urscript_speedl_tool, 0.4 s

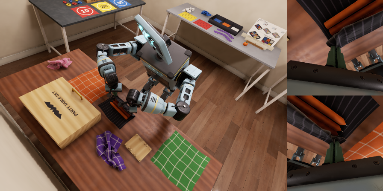R -42 919 737, 14 97 18, -99 15 -3, 2. L 100 919 610, 14 98 17, -7 -17 98, 2. Base. Camera 1005, 15 76 63, 98 -19 0

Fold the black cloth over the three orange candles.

speedl(in_tool([0.051, 0.048, 0.005, 0.03, -0.03, 0.03]), a=5) # right
rq_move(255) # right
speedl(in_tool([0.051, -0.057, 0.003, -0.03, -0.03, 0.02]), a=5) # left
rq_move(255) # left
set_base([0.000, 0.000, 0.000])
